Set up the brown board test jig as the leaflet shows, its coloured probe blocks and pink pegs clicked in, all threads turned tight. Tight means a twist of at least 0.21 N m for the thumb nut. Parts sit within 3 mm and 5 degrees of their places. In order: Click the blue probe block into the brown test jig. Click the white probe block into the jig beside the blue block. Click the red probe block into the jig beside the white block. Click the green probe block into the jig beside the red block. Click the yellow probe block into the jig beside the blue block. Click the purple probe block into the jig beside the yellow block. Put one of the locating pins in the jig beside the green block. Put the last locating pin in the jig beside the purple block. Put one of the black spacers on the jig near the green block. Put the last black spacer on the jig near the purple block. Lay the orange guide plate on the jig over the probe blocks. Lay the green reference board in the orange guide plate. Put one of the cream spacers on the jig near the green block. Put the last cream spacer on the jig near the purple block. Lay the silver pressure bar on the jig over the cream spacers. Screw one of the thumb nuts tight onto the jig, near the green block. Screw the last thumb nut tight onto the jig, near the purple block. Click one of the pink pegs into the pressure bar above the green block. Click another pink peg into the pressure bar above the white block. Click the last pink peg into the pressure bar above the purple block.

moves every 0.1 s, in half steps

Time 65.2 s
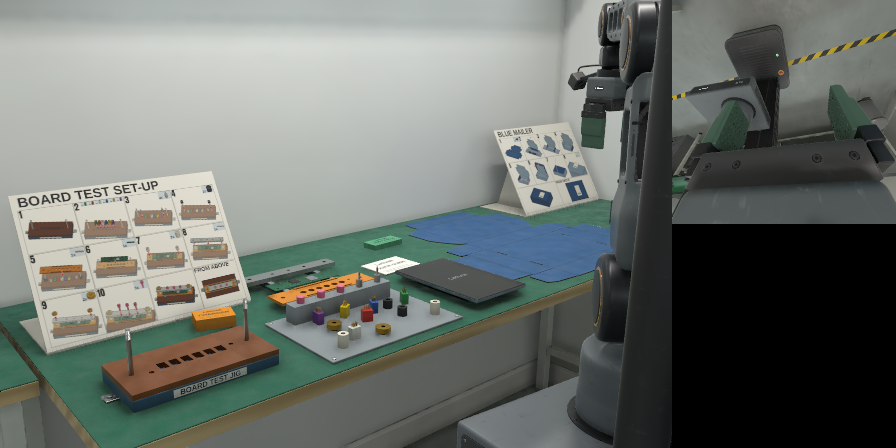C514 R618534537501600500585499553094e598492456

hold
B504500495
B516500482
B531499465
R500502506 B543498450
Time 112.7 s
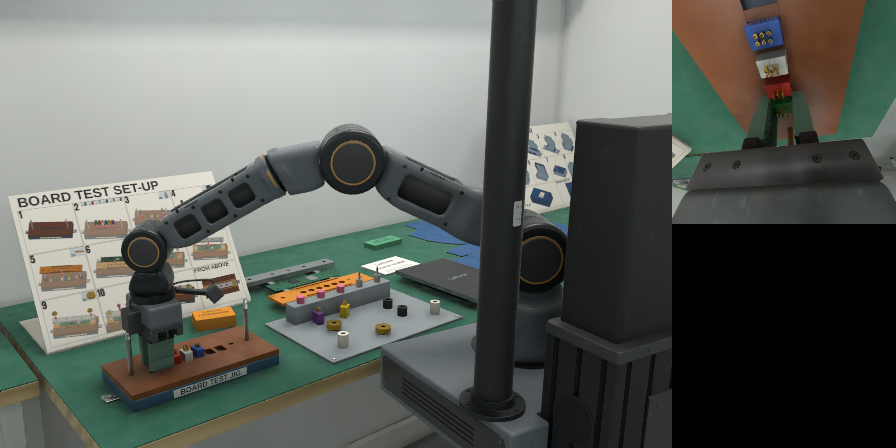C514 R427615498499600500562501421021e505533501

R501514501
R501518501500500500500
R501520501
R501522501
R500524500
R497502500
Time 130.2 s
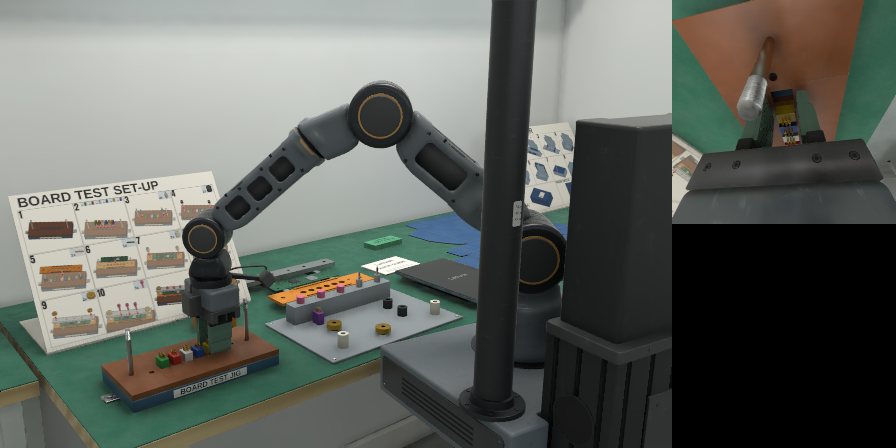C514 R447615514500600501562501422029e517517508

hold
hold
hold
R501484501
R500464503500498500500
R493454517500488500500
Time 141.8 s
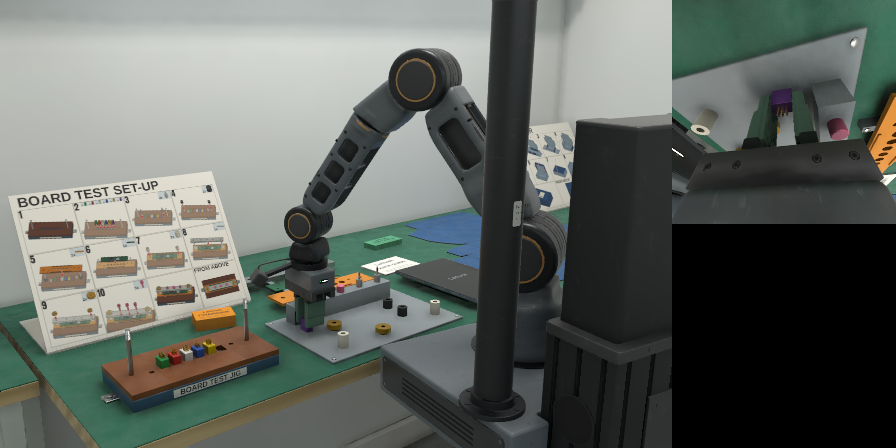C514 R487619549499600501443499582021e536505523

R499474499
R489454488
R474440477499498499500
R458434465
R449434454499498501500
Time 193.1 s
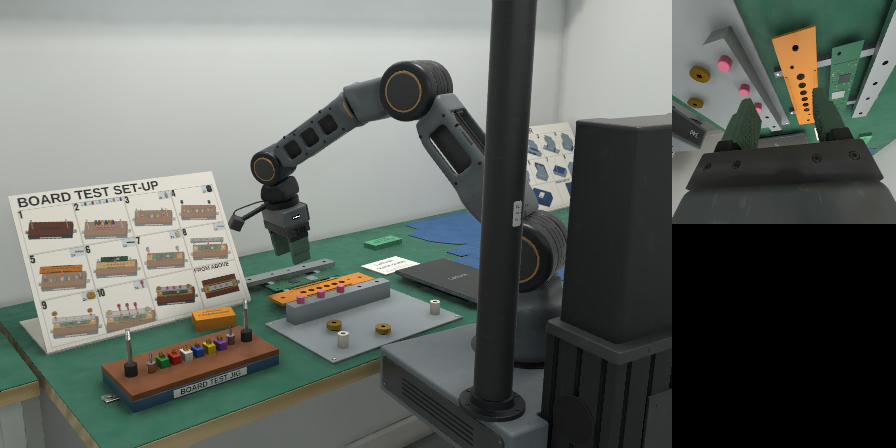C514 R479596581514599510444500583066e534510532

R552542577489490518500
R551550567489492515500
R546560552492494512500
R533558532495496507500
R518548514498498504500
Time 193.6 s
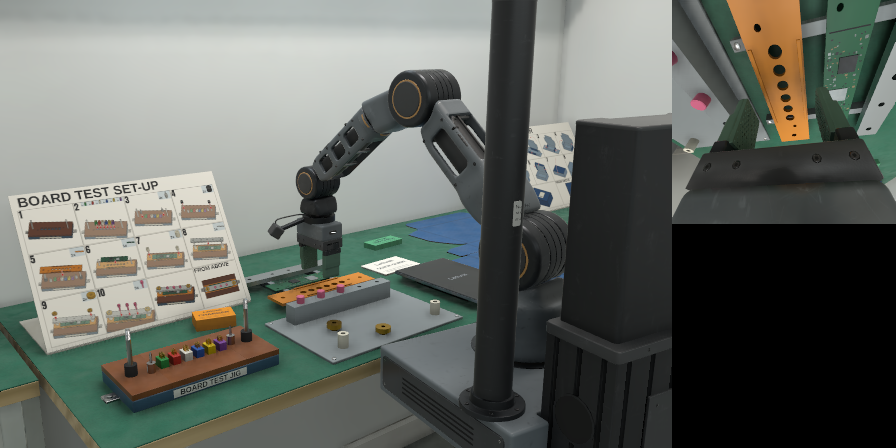C514 R491611597501600501438500579068e538514544

R507532505
R501518501
R500506500500500500500
hold
hold
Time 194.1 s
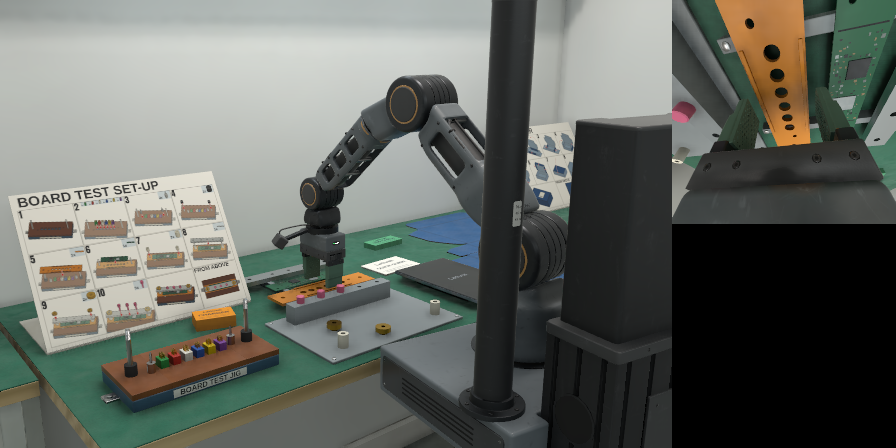C514 R492615598500600501438499578068e537516546

R501514499
R500526497
R500526500
R500516500
R500508500
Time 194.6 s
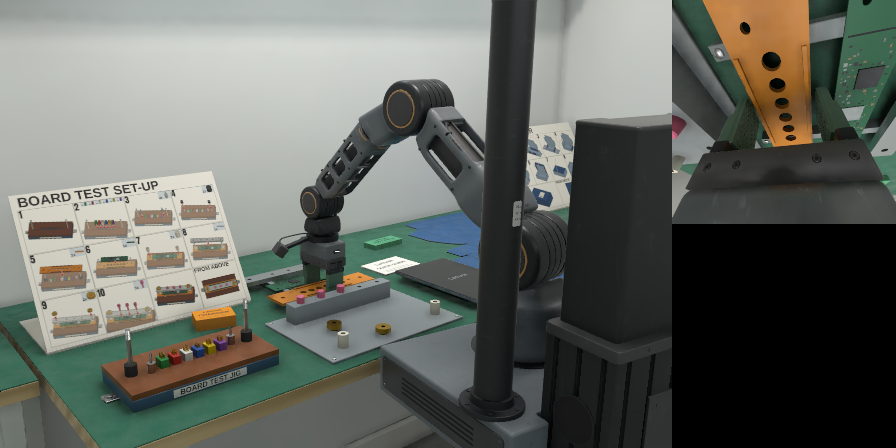C514 R492620598500600501438499578068e536518548

hold
hold
R500500500500500500478
hold
hold
hold
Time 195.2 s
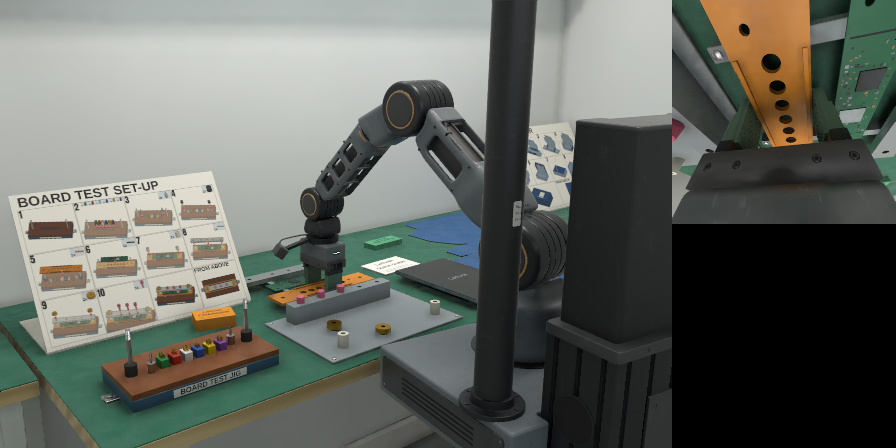C514 R492621598500600501438499578058e536518548

hold
hold
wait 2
R500486500
R499470499
R494446487
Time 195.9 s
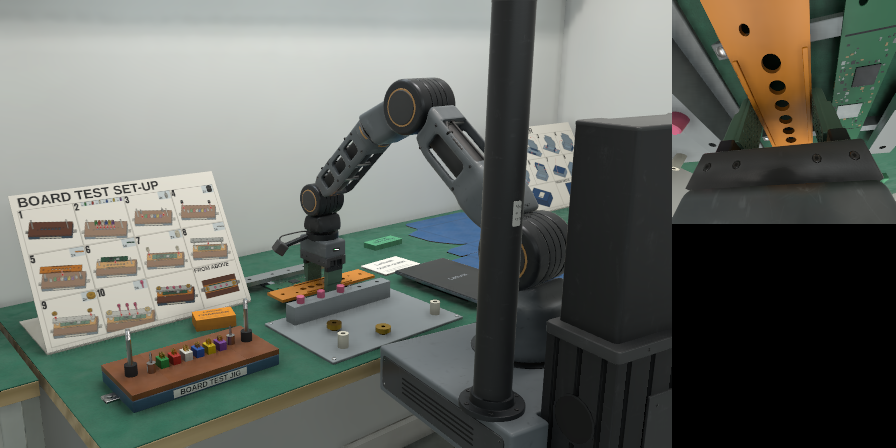C514 R492618598500600501438499578058e537517547

R485428471
R468430446
R455444425
R447460413
R446470409
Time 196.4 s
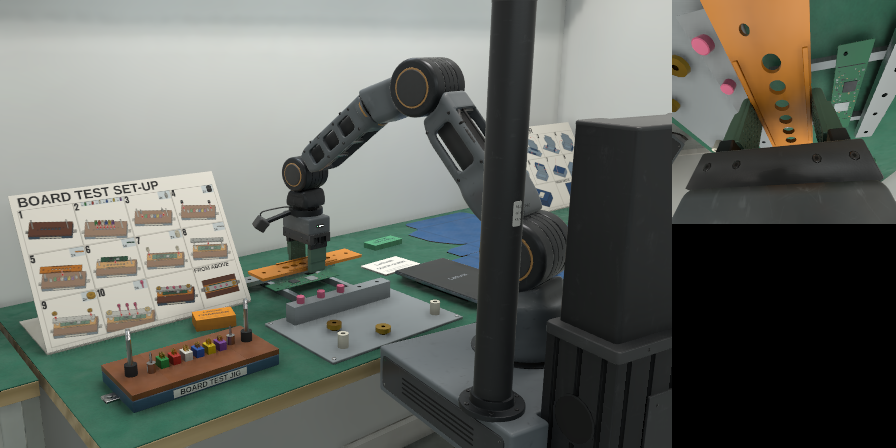C514 R483602582500600501438499579058e538508534

R445476404
R443480406
R445484407
R445484407
R445486404
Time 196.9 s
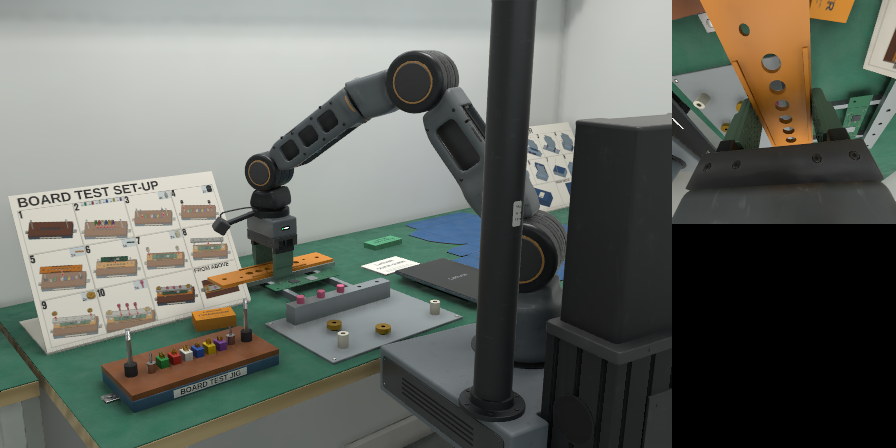C514 R467596556500600501438499579058e534506523

R444488403
R445492404
R442492404
R443494406
R445496404
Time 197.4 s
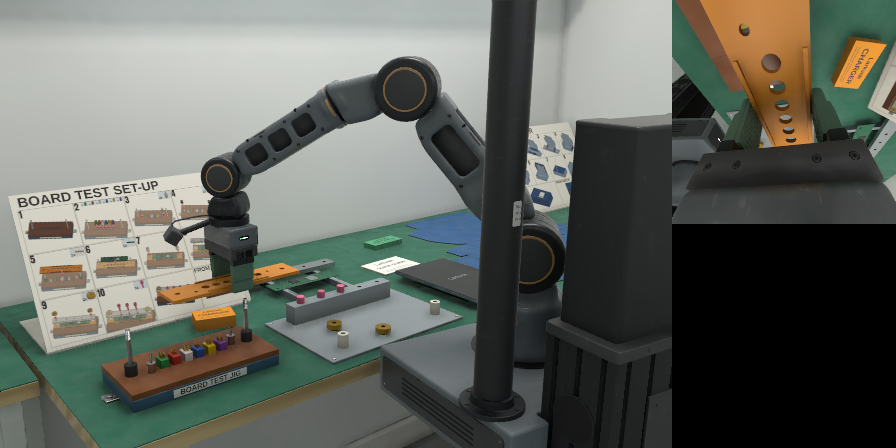C514 R452594529500600501438499579058e527509513

R446500406
R447504413
R459510432
R472514453
R487512477
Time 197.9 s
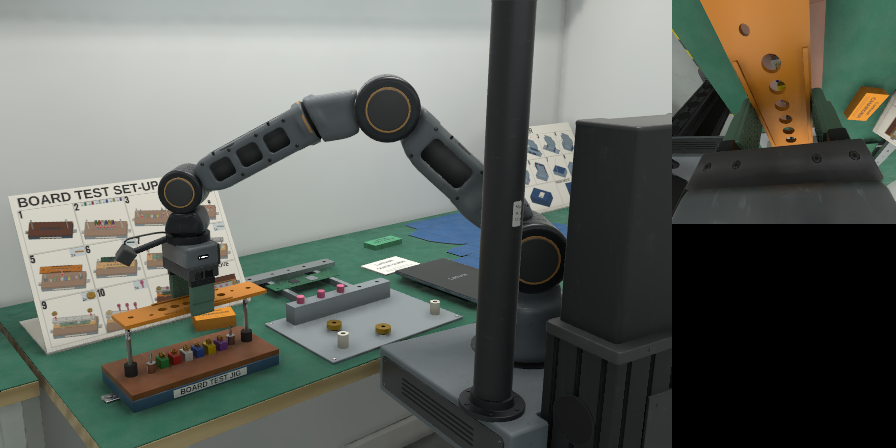C514 R440595508500600501438499579058e518515505

R496506493
R500502500
hold
hold
hold
R500500500
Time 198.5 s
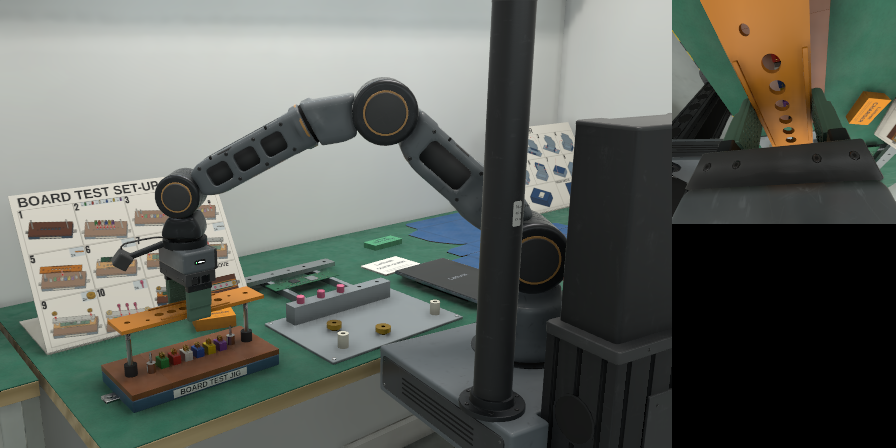C514 R439597507500600501438499579058e518516505

R500502500
R500506500
R500508500
R500508500
R500508500
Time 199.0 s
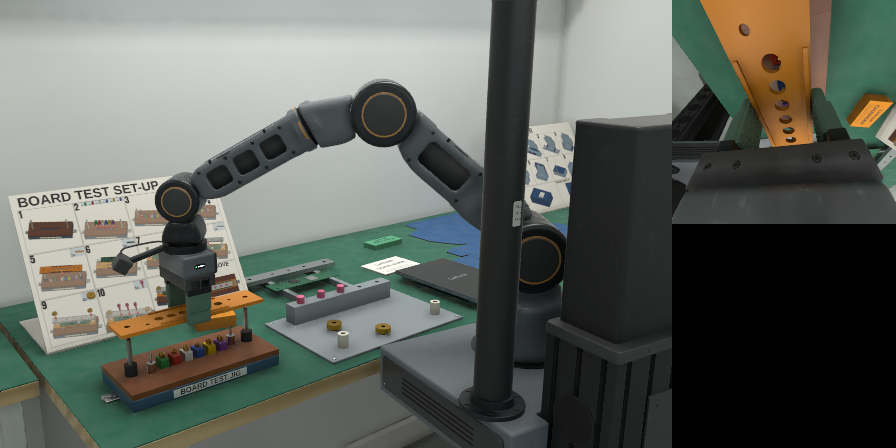C514 R439599507499600501438499579058e517516505

R500506500
hold
hold
hold
R500510500
R500524500
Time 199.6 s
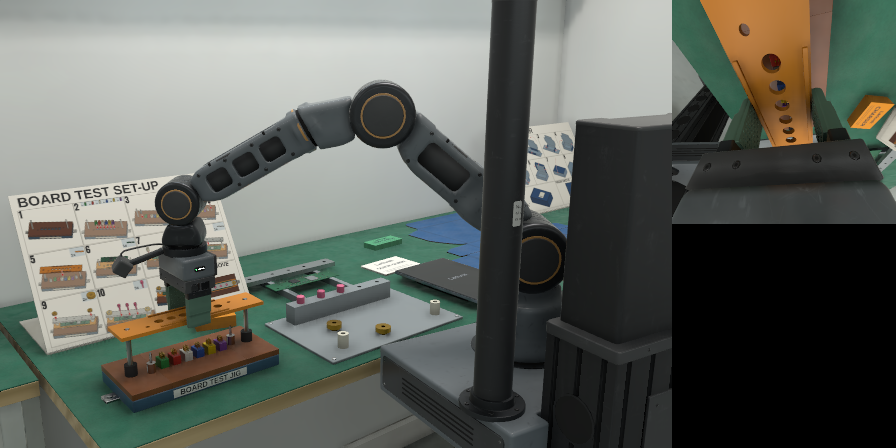C514 R439600507500600501438499579058e517517505

R500534500
R501540501
R501542501
R500540500
R500526500
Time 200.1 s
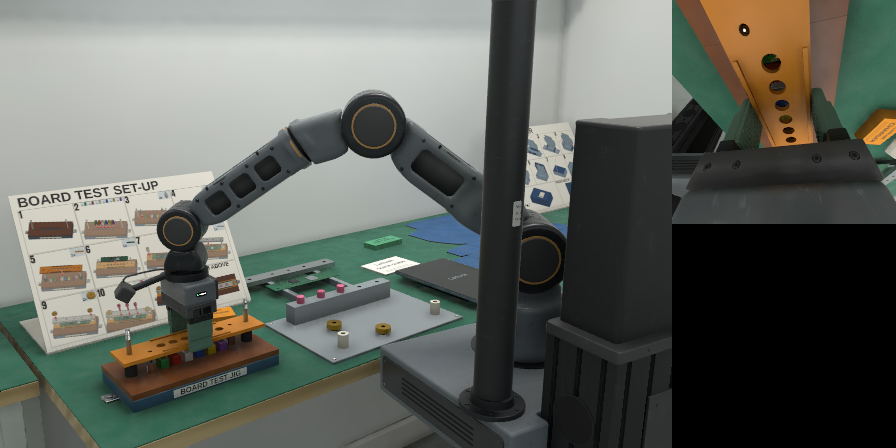C514 R439611507500600501438499578058e513521505

R501514499
R500504500
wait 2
R500502500500500500510
R500502500500500500507
hold
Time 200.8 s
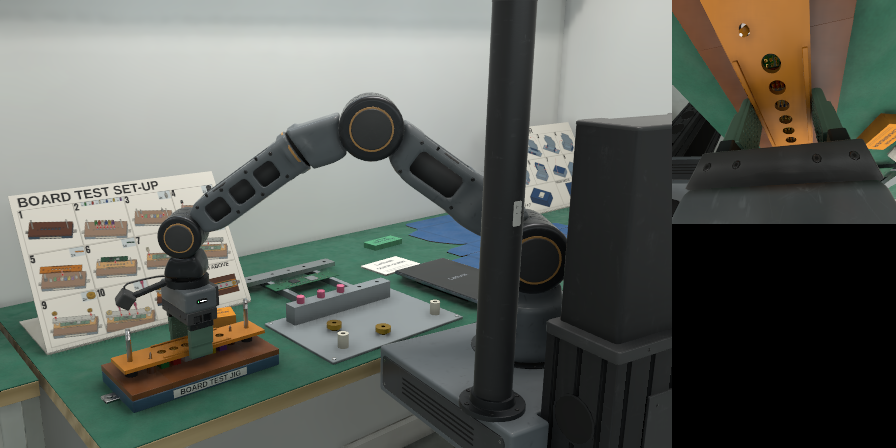C514 R439613507500600501438499578061e513522505

R500500500
hold
hold
hold
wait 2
R500486500
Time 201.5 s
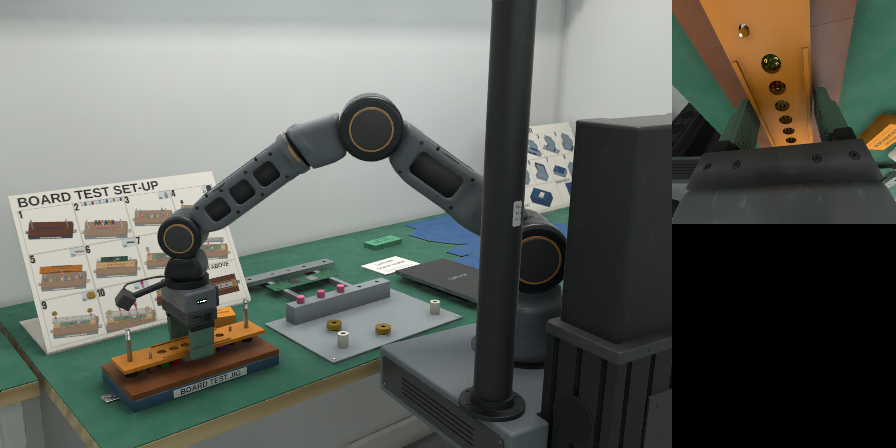C514 R439613507500600501438499578065e513522505

R501472504
R501462523
R503464548
R509472577
R518484596
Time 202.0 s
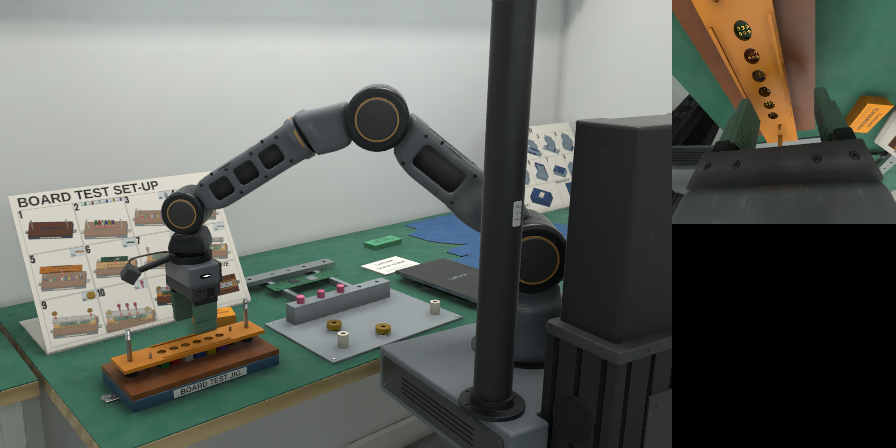C514 R440604517499600501438499578065e516518509

R523492605
R525496604500500500489
R529500605
R533502604
R533504601
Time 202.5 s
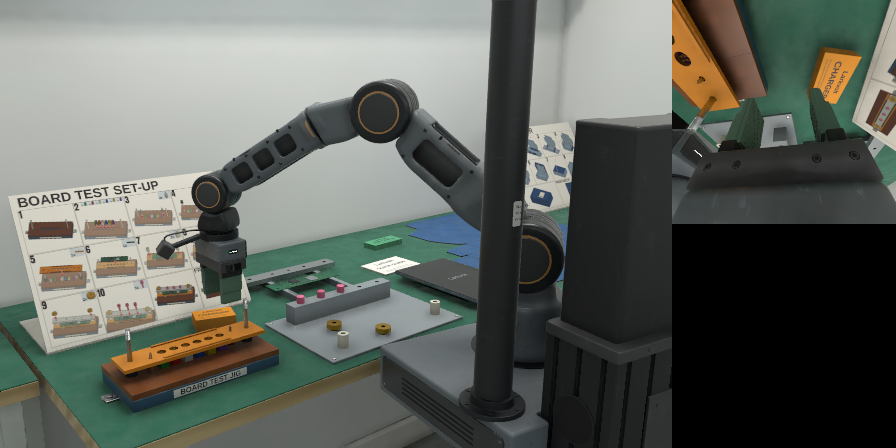C514 R447603546500600500438500578054e520517522

R535504600
R538506600
R541506600
R541508597
R542510599
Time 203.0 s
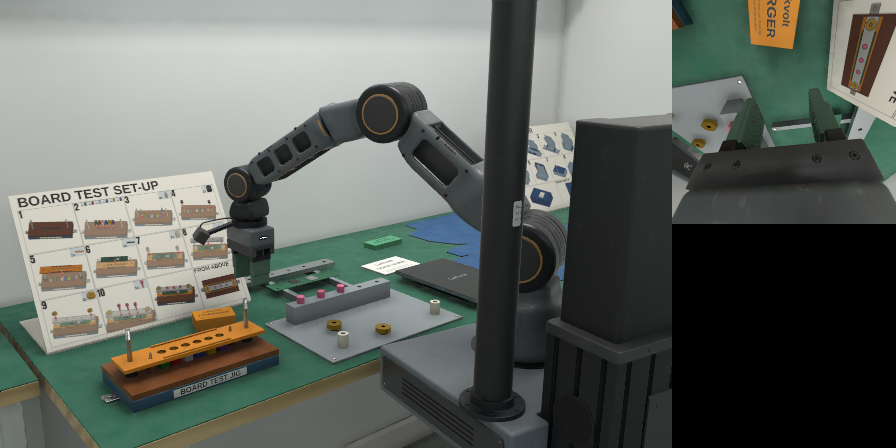C514 R458605573500600500438500578054e523519534

R545510596
R547510595
R549514595
R551518591
R554522586
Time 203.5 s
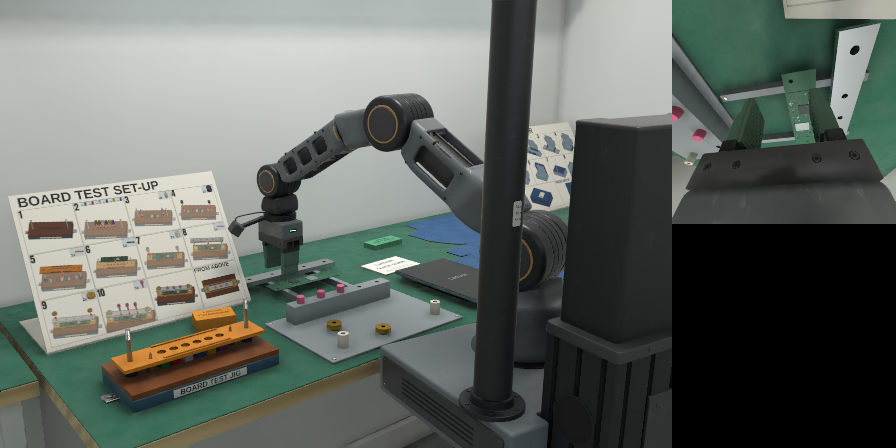C514 R471609600500600500438500578054e528525547

R551528575
R541532555
R525532531
R512522513
R504512504
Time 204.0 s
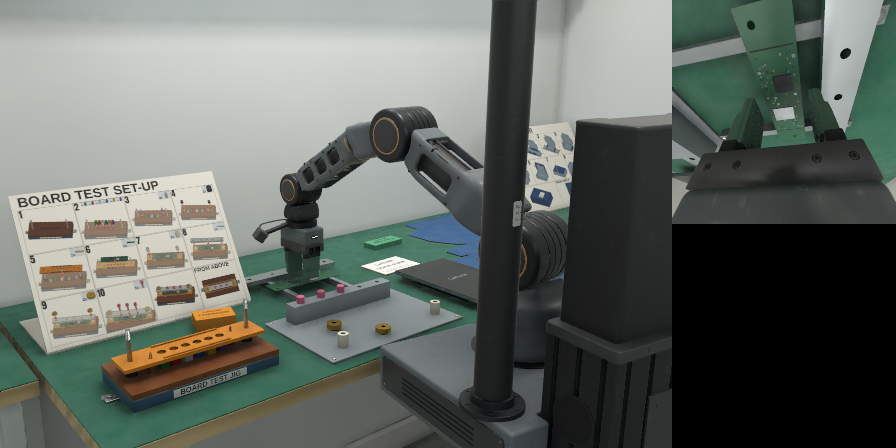C514 R480616613500600500438500578054e530531555

hold
hold
hold
R500508497
R500516497
R501516499
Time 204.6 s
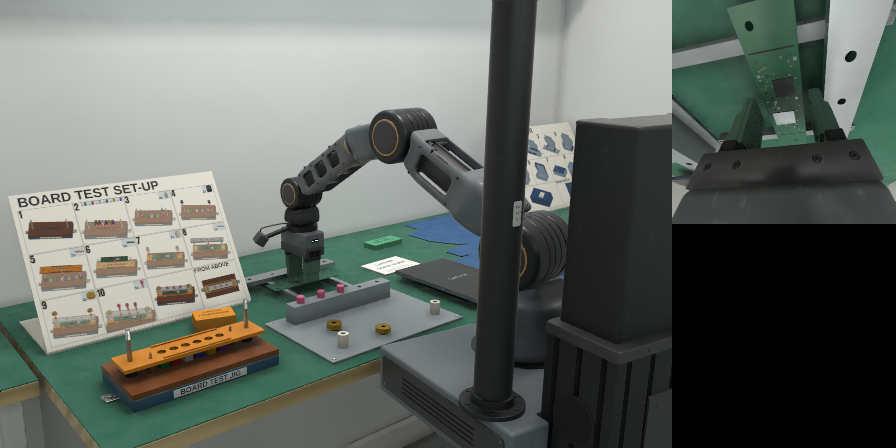C514 R480619612500600501438500578054e530532555

R500510500
hold
R500502500
R500500500500500500477
R500500500
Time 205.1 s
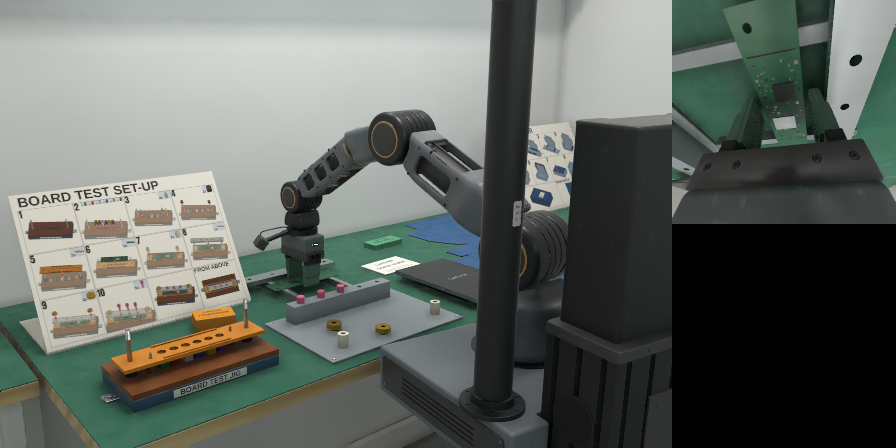C514 R480620612500600501438500579054e530532555

hold
hold
hold
hold
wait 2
R500488500
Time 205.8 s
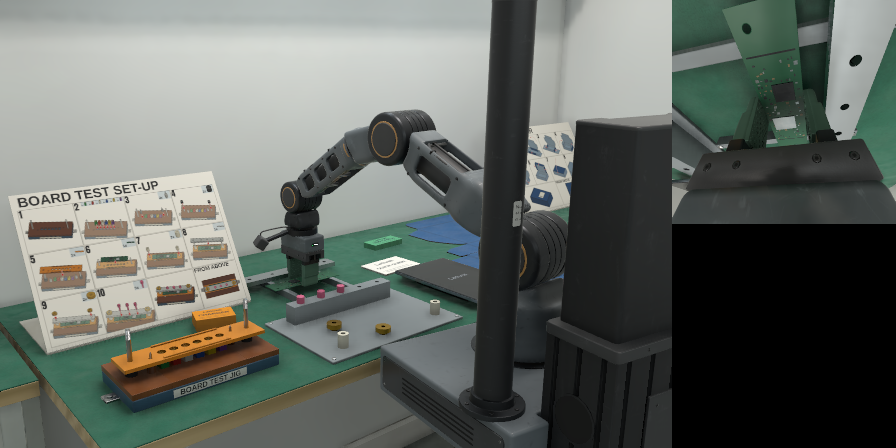C514 R480620612500600501438500578043e530532555

R500472497
R493452480
R484440458
R473438433
R467446417
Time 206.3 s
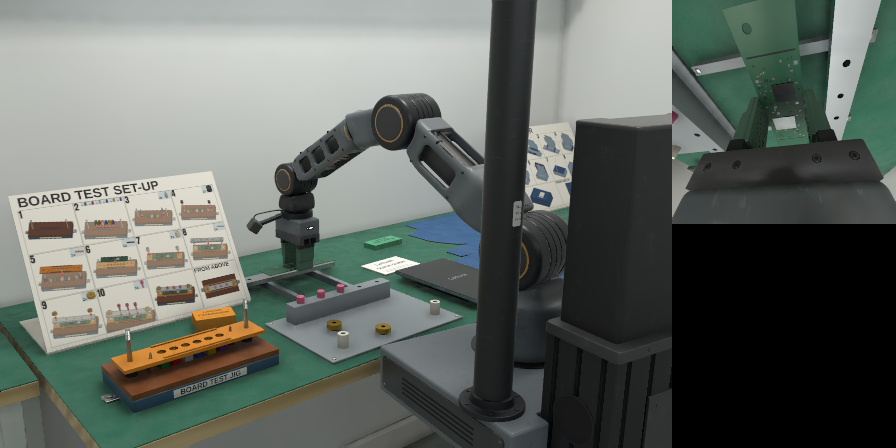C514 R477608604500600501438499579043e531523548

R463452410
R463456407
R462458406
R461460404
R462462403
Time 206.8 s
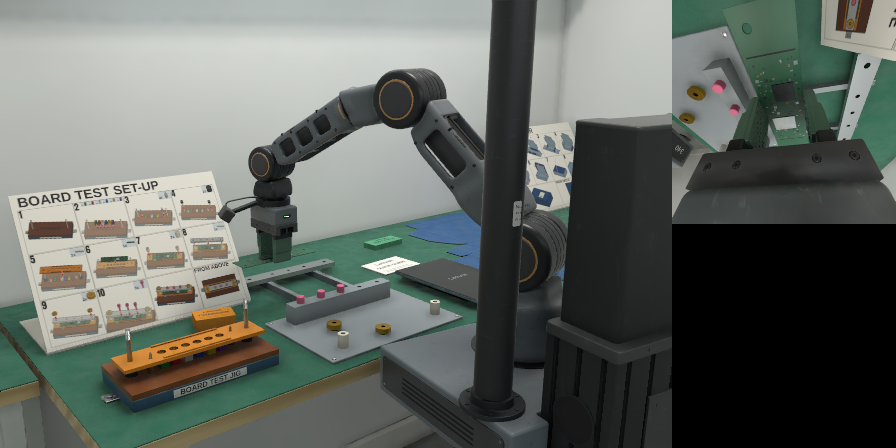C514 R467595578500600501438499579043e531513533

R463464404
R462466403
R462468403
R461472404
R462474403
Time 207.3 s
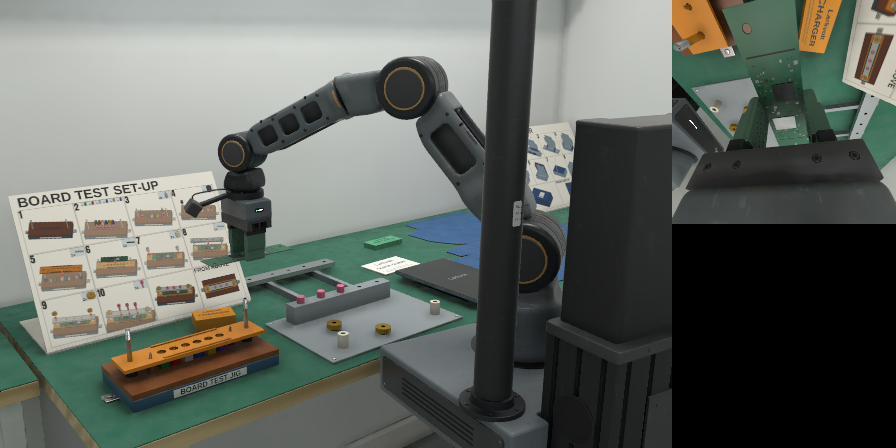C514 R456586551500600501438499579043e530508521

R461478401
R459484400
R459494400
R461504401
R462522403
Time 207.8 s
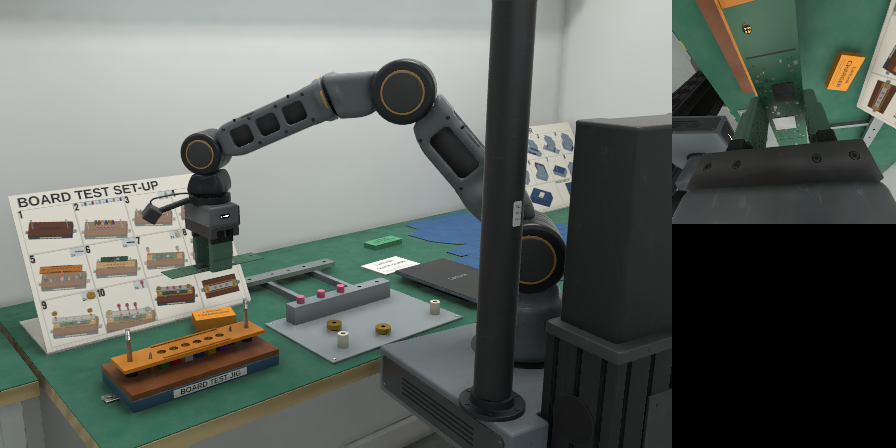C514 R445583523500600501438499579043e525509511

R466544413
R474568435
R483582456
R491574478
R496558490
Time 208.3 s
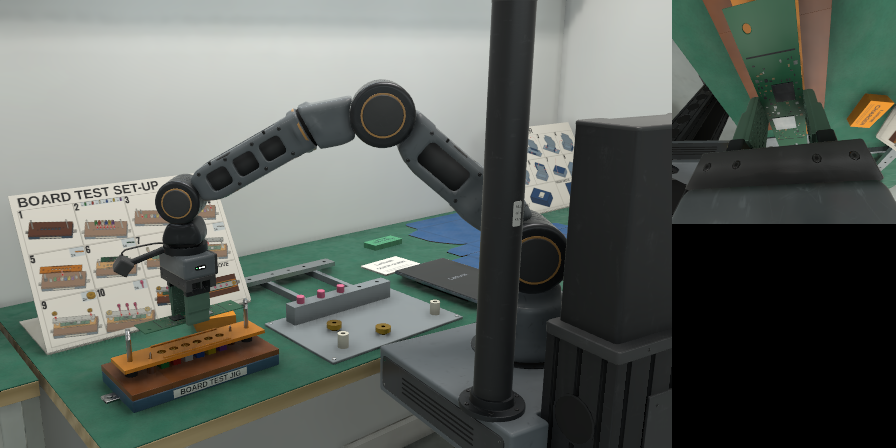C514 R439601507500600501438499579043e517517505

R500536497
R500524500
R501514501
R501506501
hold
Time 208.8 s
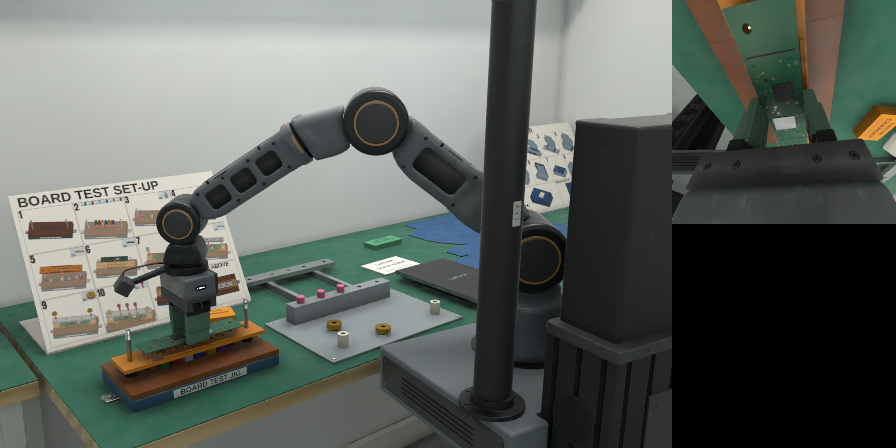C514 R439607507500600500438499579043e515519505

hold
R500502500
R500504500
R500506500
R500506500
R500508500
